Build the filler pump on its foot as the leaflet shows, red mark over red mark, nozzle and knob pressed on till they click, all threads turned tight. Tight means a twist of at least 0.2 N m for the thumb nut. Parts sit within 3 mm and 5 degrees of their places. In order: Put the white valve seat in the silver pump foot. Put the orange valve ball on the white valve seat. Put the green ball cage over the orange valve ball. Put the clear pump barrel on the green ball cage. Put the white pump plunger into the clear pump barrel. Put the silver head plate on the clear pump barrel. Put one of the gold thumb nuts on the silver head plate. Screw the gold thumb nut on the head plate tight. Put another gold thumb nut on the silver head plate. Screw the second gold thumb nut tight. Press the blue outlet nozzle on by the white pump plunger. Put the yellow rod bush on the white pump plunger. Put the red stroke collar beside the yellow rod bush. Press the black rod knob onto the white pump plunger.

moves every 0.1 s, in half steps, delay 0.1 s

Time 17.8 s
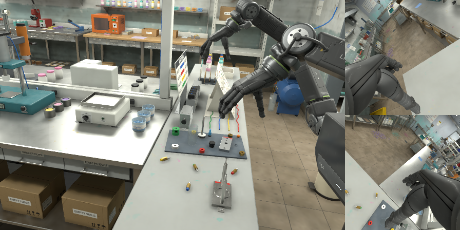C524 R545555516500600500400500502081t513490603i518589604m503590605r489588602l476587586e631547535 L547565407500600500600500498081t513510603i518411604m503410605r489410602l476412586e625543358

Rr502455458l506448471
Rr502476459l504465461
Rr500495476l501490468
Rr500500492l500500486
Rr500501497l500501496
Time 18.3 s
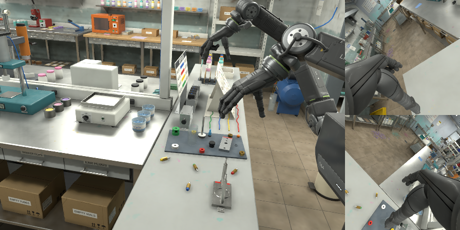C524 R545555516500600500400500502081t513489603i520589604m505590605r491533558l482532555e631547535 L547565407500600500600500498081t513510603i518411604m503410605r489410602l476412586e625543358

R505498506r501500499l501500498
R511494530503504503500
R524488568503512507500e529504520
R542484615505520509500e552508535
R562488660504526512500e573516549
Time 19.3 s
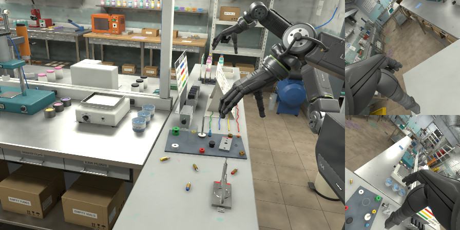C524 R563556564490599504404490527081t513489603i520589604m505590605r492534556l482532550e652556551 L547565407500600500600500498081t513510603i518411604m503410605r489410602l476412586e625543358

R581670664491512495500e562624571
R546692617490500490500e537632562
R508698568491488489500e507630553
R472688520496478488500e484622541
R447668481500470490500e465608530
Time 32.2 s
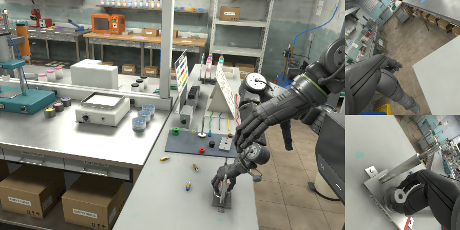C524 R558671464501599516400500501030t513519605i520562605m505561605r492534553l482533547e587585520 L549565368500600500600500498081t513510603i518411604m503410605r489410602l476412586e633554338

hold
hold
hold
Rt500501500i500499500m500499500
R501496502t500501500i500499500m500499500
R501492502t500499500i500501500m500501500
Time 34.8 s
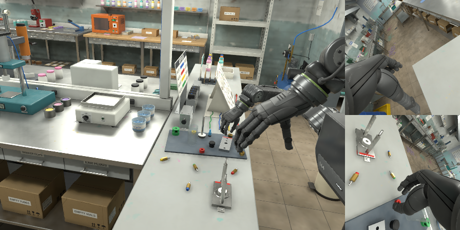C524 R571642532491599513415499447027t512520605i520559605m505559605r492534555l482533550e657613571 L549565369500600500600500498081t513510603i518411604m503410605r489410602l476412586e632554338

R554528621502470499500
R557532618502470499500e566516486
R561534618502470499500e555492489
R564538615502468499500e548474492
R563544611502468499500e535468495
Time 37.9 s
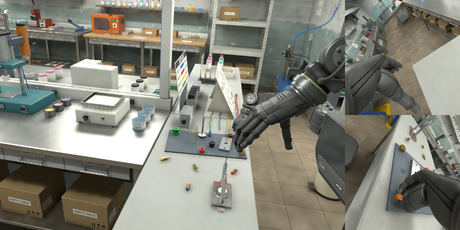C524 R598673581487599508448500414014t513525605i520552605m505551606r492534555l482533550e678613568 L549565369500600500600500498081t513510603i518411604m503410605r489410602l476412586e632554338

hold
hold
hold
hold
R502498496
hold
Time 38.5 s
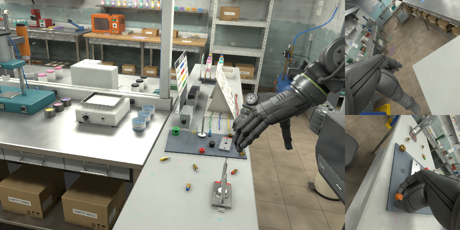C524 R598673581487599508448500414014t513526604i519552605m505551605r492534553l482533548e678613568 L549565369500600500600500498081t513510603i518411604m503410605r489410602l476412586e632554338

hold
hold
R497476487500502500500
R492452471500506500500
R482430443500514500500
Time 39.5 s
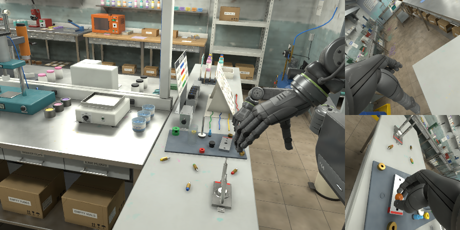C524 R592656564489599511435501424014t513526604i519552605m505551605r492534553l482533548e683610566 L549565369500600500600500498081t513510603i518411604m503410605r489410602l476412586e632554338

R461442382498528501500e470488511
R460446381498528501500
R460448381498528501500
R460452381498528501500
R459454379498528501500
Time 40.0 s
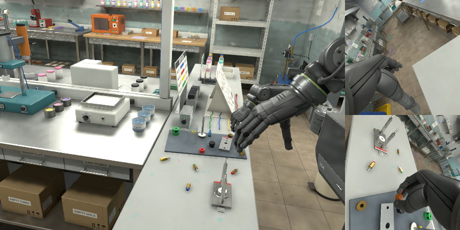C524 R582643536492599514418501442014t513526604i519552605m505551605r492534553l482533548e675607568 L549565369500600500600500498081t513510603i518411604m503410605r489410602l476412586e632554338

R459458376498528501500
R459462376497530503500
R459466376497530503500
R458470375498530501500e326478468
R457474370498530501500e328440449
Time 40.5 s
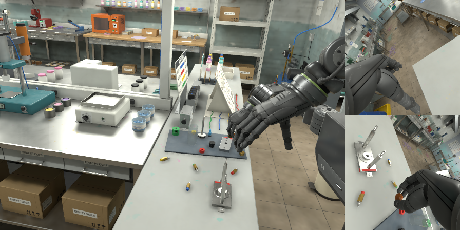C524 R574635511494599515409501459014t513526604i519552605m505551605r492534553l482533548e646606570 L549565369500600500600500498081t513510603i518411604m503410605r489410602l476412586e632554338

R457480370498530501500e343400426
R458486375501532502500e361374404
R459500376501534502500e376374381
R461514378500536500500e390386363
R462542386498534501500e406408355
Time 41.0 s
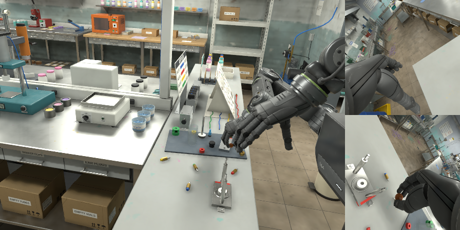C524 R563632481498599516401501485014t513526604i519552605m505551605r492534553l482533548e611586553 L549565369500600500600500498081t513510603i518411604m503410605r489410602l476412586e633554338

R468566403498528501500e423430357
R477592434498518501500e445454380
R490606465e458486413
R498612488e462522446
R503610497e459546469
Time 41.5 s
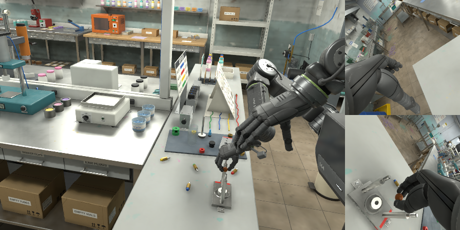C524 R557649464500599517400500501014t513526604i519552605m505551605r492534553l482533548e595571525 L549565368500600500600500498081t513510603i518411604m503410605r489410602l476412586e633554338

R504594502497500500500e465552482
R504574502e473546486
R503544500
R503518500
hold
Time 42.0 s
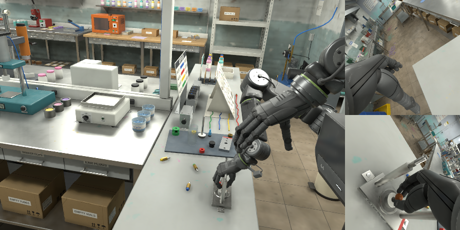C524 R557666464500599516400500501014t513526604i519552605m505551605r492534553l482533548e588580520 L548565368500600500600500498081t513510603i518411604m503410605r489410602l476412586e633554338

hold
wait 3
R503500503
hold
R501500504
hold
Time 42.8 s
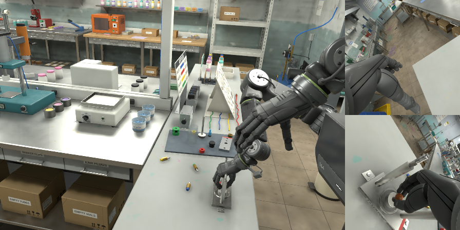C524 R557666464500599516400500501014t513526604i519552605m505551605r492534553l482533548e588580520 L549565368500600500600500498081t513510603i518411604m503410605r489410602l476412586e633554338

hold
hold
R506504501
R506510501
R506514501
R504514502
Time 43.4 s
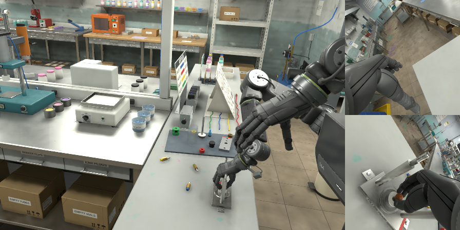C524 R557667464500599516400500501014t513526604i519552605m505551605r492534553l482533548e588581520 L549565368500600500600500498081t513510603i518411604m503410605r489410602l476412586e633554338

hold
hold
hold
Rt499502499
R501496502t500501500i500499500m500499500
R501494502t500499500i500501500m500501500
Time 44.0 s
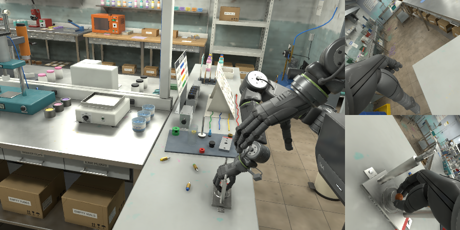C524 R558669464500599516400500501014t513526604i519552605m505551605r492534553l482533548e587582520 L549565368500600500600500498081t513510603i518411604m503410605r489410602l476412586e633554338

R501486502t500499500i500502500m500502500
R503468500t500498500i500503500m500503500
R503444500t500497500i500503500m500503500
R503414500t500496500i500504500m500505500r500500501l500500501e531446516
R501390504e542436520
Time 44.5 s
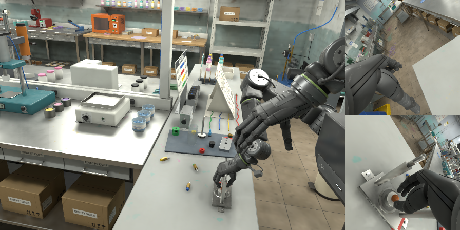C524 R558664464500599516400500501019t512523604i519555605m505554605r492534553l482533548e589579521 L548565368500600500600500498081t513510603i518411604m503410605r489410602l476412586e633554338

R495380517500502500500m500503500r500500502e552436533
R489386537500504500500t500498500i500502500m500503500l501500501e558450546
R477406567500508500500t500493500i500508500m500507500e557470562
R467428593500512500500t500488500i500512500m500512500e556490573
R459452612500514500500e553506575
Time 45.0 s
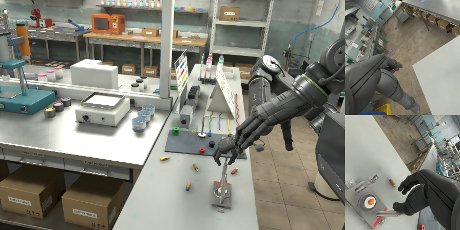C524 R555640469500599516400500503028t512519604i519560605m505560605r492534555l482533549e600567529 L549565368500600500600500498081t513510603i518411604m503410605r489410602l476412586e633554338

R457468619500514500500
R457480622501514502500
R457486622501514502500
R455494623503514500500e536530551
R455498623503512500500e534526542
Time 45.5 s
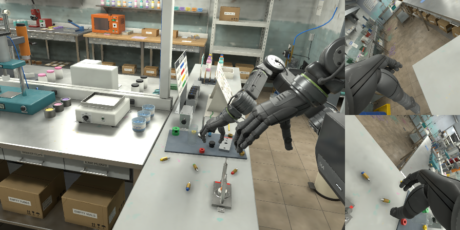C524 R546633495502599515401500514049t512509604i519570605m505570605r492534555l483533550e612571546 L549565368500600500600500498081t513510603i518411604m503410605r489410602l476412586e633554338

R455502623503512500500
R454504622501512502500e522542536
R454510622501512502500e514548533
R455514623501512502500e508554529
R457516622501512502500e502550522
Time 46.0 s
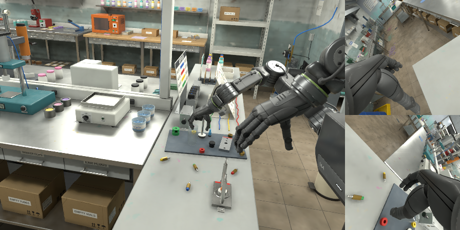C524 R535633522504599515403500523049t512509604i519570605m505570605r492534555l483533550e618579555 L549565369500600500600500498081t513510603i518411604m503410605r489410602l476412586e633554338

R456520620501512502500e498540514
R456524620501512502500e489544509
R456528618501512502500
R456532618501514502500
R458536616501514502500
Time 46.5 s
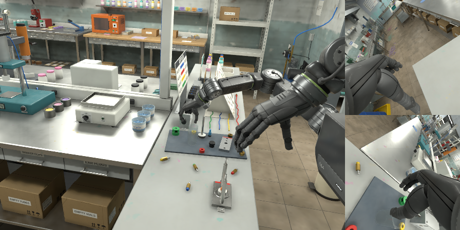C524 R525638549505599514405501531049t512509604i519570605m505570605r492534555l483533550e618589559 L549565369500600500600500498081t513510603i518411604m503410605r489410602l476412586e633554338

R458544614503514500500
R459552608503512500500
R461562598501512502500
R465570587503512503500
R476572563
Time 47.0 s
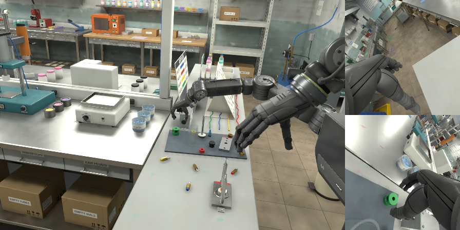C524 R516649574508599514409501541049t512509604i519570605m505570605r492534555l483533550e609596555 L549565369500600500600500498081t513510603i518411604m503410605r489410602l476412586e633554338

R485564538
R494542515501502502500
hold
R500504497
hold
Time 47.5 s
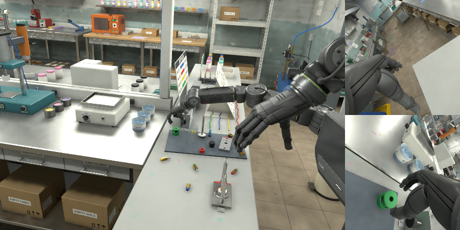C524 R512660584507599514410500544049t512509604i519570605m505570605r492534555l483533550e603604550 L548565369500600500600500498081t513510603i518411604m503410605r489410602l476412586e633554338

hold
hold
hold
R502498496e498494494
R503496495
R503496495
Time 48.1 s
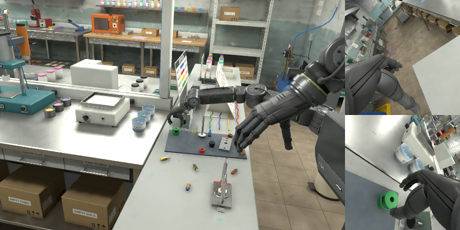C524 R512661583507599514410500544049t512509604i519570605m505570605r492534555l483533550e603604550 L549565369500600500600500498081t513510603i518411604m503410605r489410602l476412586e633554338

hold
hold
hold
R503516497
R504532499
R503546500
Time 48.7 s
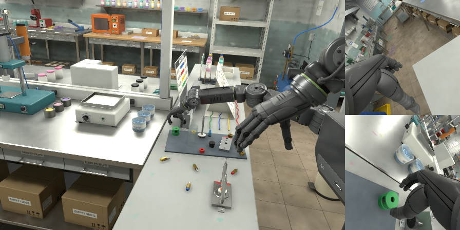C524 R512661583507599514410500544049t512509604i519570605m505570605r492534555l483533550e602604550 L549565369500600500600500498081t513510603i518411604m503410605r489410602l476412586e633554338

R503548500
R503542500
R503532497
R503518497
hold
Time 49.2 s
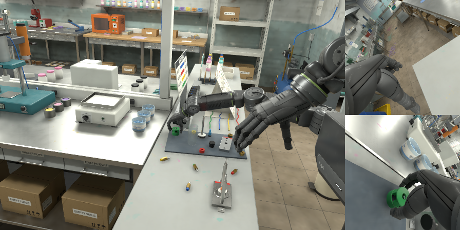C524 R512671583507599514410500544049t512509604i519570605m505570605r492534555l483533550e601609549 L548565369500600500600500498081t513510603i518411604m503410605r489410602l476412586e633554338

hold
Rt500504500i500497500m500497500
Rt500506500i500495500m500495500
Rm500495500
Rt500505500i500495500m500495500
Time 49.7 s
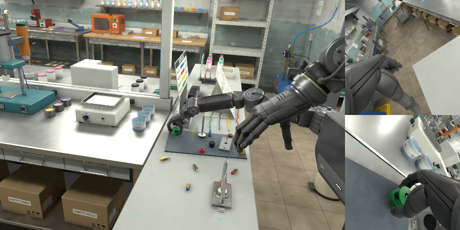C524 R512672583507599514410500544042t512512604i519566605m505567605r492534555l483533550e601610549 L549565369500600500600500498081t513510603i518411604m503410605r489410602l476412586e633554338

Rt500504500i500496501m500495500
Rt500504500i500496500m500495500
Rt501502500i501500500m500499499
Ri500501500r499500499l500500499
Rr499500498
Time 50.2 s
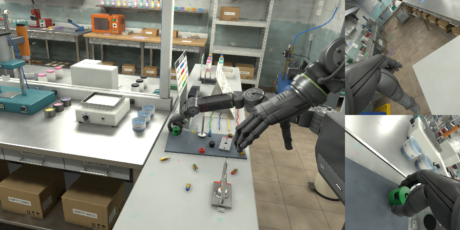C524 R512672583507599514410500544037t512514605i520563605m505563606r492534555l483533550e601610549 L549565369500600500600500498081t513510603i518411604m503410605r489410602l476412586e633554338

Rt500504500i500499500m500498500l500500498
Rr500501498
hold
hold
R498480481500498500500
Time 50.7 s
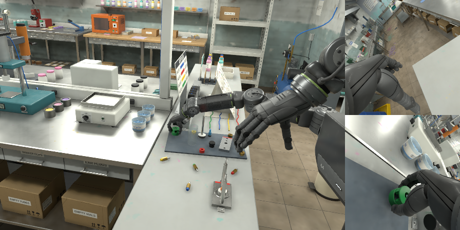C524 R512672583507599514410500544037t513515605i520564605m505564605r492534553l482533548e601610549 L549565369500600500600500498081t513510603i518411604m503410605r489410602l476412586e633554338

R489462458
R480452424500494500500
R474452398500490500500e489462486
R472458379500488500500e485460478
R476466371500486500500e480464475
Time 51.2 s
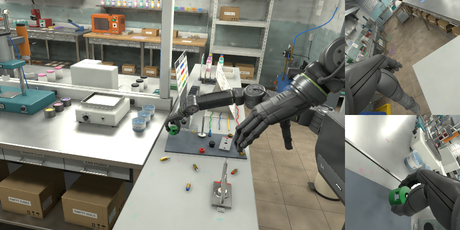C524 R508665569506599515408500540037t513515605i520564605m505564606r492534553l482533548e601605548 L549565369500600500600500498081t513510603i518411604m503410605r489410602l476412586e633554338

R483474367500488500500e480472475
R489478365500488500500e480472472
R496480364500488500500
R505482365498488501500
R515484365498488501500
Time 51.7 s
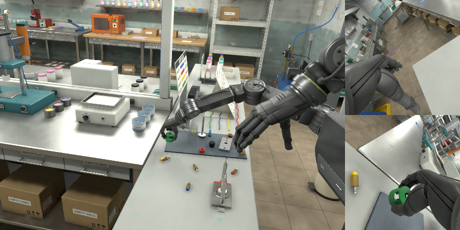C524 R504659540505599516405500532037t513515605i520564605m505564606r492534553l482533548e597597543 L549565369500600500600500498081t513510603i518411604m503410605r489410602l476412586e633554338

R524486367499488498500e487476474
R534488367499486498500e487474474
R544492372499486498500e488476476
R555492376500488500500e491478479
R565496380499488498500e491480479
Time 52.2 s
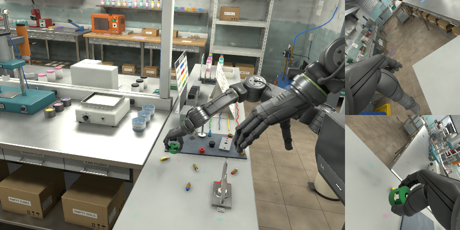C524 R509657513503599516403499523037t513515605i520564605m505564606r492534553l482533548e594591538 L549565369500600500600500498081t513510603i518411604m503410605r489410602l476412586e633554338

R574496384499488498500e492482481
R581500391499488498500e493484482
R589502397499488498500e492482478
R596502402499488498500
R604506409499488498500
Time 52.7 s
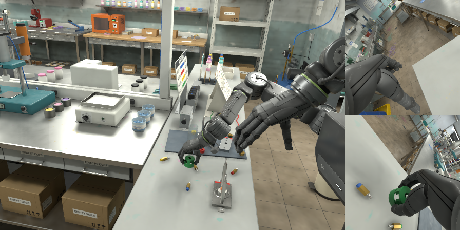C524 R525657488502599516401499514037t513515605i520564605m505564606r492534553l482533548e593587534 L549565368500600500600500498081t513510603i518411604m503410605r489410602l476412586e633554338

R606508415499486498500
R609512422499486498500e487488472
R607516429499486498500e488472456
R593522443e485476453
R573526459499494498500e486480454
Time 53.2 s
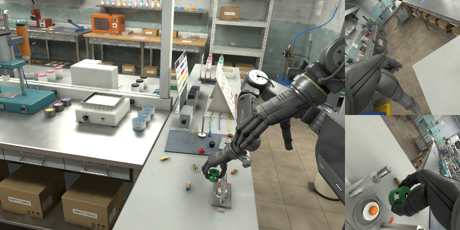C524 R550659468500599516400499503037t513515605i520564605m505564606r492534553l482533548e591583528 L549565368500600500600500498081t513510603i518411604m503410605r489410602l476412586e633554338

R542520479e491490469
R519510492
hold
hold
hold
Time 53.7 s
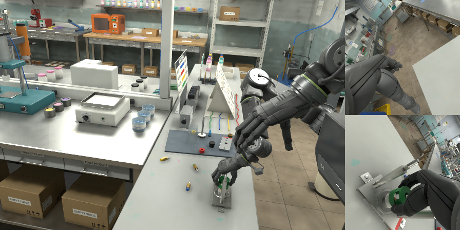C524 R557663464500599515400500501037t513515605i520564605m505564606r492534553l482533548e589580522 L548565368500600500600500498081t513510603i518411604m503410605r489410602l476412586e633554338

hold
hold
R503500503
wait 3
R501512502503500497500
R500522503506500495500
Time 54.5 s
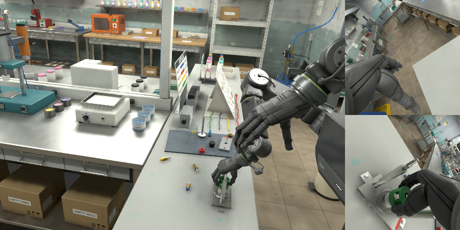C524 R557663464500599515400500501037t513515605i520564605m505564606r492534553l482533548e589580522 L549565368500600500600500498081t513510603i518411604m503410605r489410602l476412586e633554338

R500526503
R501520502
R503516503
R504514502
R503514503
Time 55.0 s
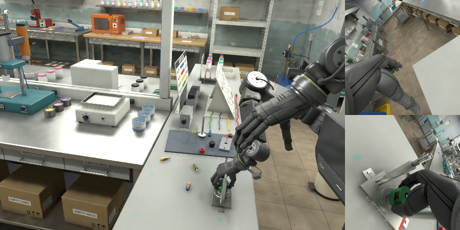C524 R557667464502598518400502502037t513515605i520564605m505564606r492534553l482533548e587583520 L548565368500600500600500498081t513510603i518411604m503410605r489410602l476412586e633554338

R501514502
R501514502
R503514500
R503510500
hold
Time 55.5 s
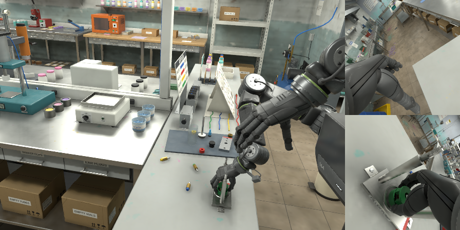C524 R557671464502598518400502502037t513515605i520564605m505564606r492534553l482533548e586586520 L549565368500600500600500498081t513510603i518411604m503410605r489410602l476412586e633554338

hold
R501498502t499502500
Rt500501500m500499500
R501494502t500499500i500501500m500501500
R501488502i500502500m500502500
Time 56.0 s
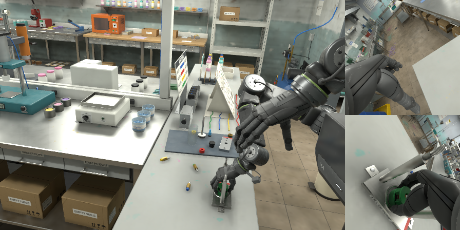C524 R557671464502598518400502502037t512514605i520564605m505564606r492534553l482533548e586586520 L549565368500600500600500498081t513510603i518411604m503410605r489410602l476412586e633554338

R501466502t500498500i500503500m500503500e509476505
R503444503t500497500i500503500m500503500e518462509
R504416505t500494500i500505500m500505500r500500501l500500501e530442515
R504398515r500500502e546420519
R507396541497500500500t500497500e565420545
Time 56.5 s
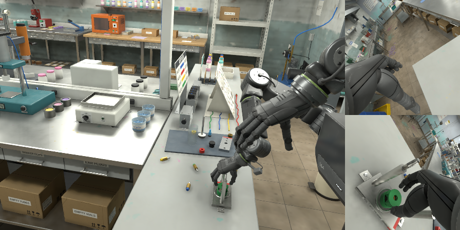C524 R557663465502598518400502501044t512511605i520567605m505568606r492534553l482533548e589580521 L548565368500600500600500498081t513510603i518411604m503410605r489410602l476412586e633554338

R510406569t500498500i500502500m500502500l500500501e577442577
R511424596494500499500t500496500i500505500m500504500r500500501l500500501e586474603
R508442612494500499500e592498614
R503458621493500501500
R499468624
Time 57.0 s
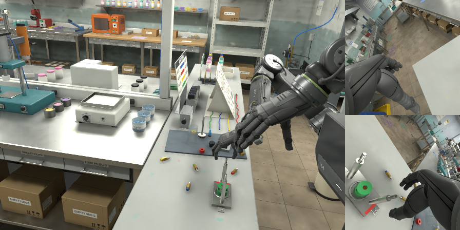C524 R559642482502599514400502501056t512505605i520574605m505574606r492534555l482533549e606569539 L549565368500600500600500498081t513510603i518411604m503410605r489410602l476412586e633554338

R495476625496500501500l501500501e593570605
R488480625496502501500e588582593
R482486628496502501500e581592578
R478490626496502501500e573584559
R472494625496500501500e559578542
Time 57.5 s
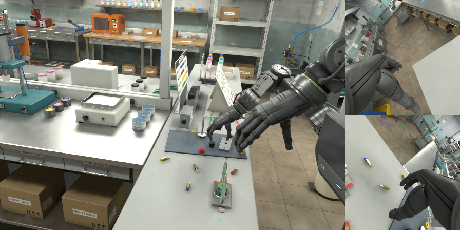C524 R556637510501600509400501501058t512505605i520575605m505574606r492534555l482533550e627583561 L549565369500600500600500498081t513510603i518411604m503410605r489410602l476412586e633554338

R467498622496500501500
R461502621496500501500
R456504618496502501500
R452508616496502501500
R447512612496500501500
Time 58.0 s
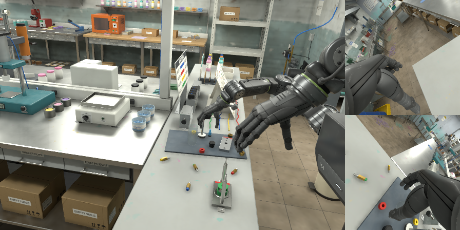C524 R547638537502600504400501502058t512505605i520575605m505574606r492534555l483533550e638597568 L549565369500600500600500498081t513510603i518411604m503410605r489410602l476412586e633554338

R443518608495500504500
R441522599495500504500
R450528579
R463528556
R479520528500502503500
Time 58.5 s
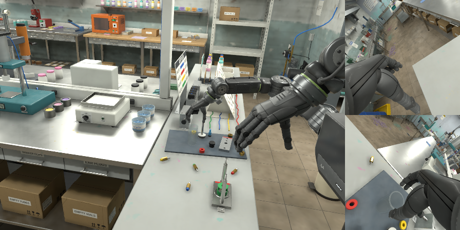C524 R535643559501600500400501502058t512505605i520575605m505574606r492534555l483533550e634598567 L548565369500600500600500498081t513510603i518411604m503410605r489410602l476412586e633554338

hold
hold
hold
hold
hold
R502498499
